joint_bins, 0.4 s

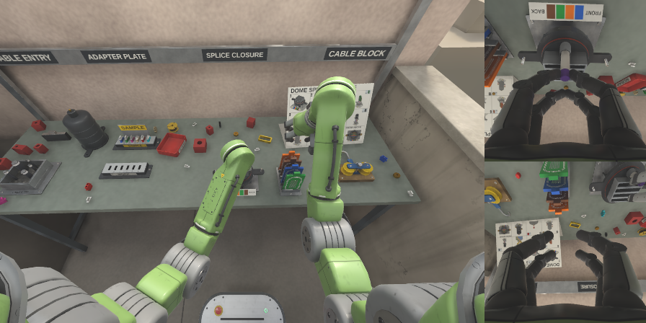R joints -1 4 54 86 62 -151 -26, 589 -189 1132, 50 0 -87, 0 100 0, 34, tips 18 -25 146, 18 25 147, -18 25 147, -18 -24 147. L joints -26 5 26 87 21 -109 -31, 592 16 959, 53 1 -85, -2 100 0, 8, tips 18 11 145, 18 -13 146, -18 -5 145, -18 5 145. Torso joints 765. Base. Head 0 52. Camera 109 -1 1605, 61 0 -79, 0 -100 0

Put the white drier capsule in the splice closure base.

128 128 128 128 128 128 128 70 128 128 128 128 128 128 128 128 128 128 128 128 128 127 125 127 124 135 126 0 128 128 128 128 128 128 128 128 128 128 128 128 128 128 128 128 128 128
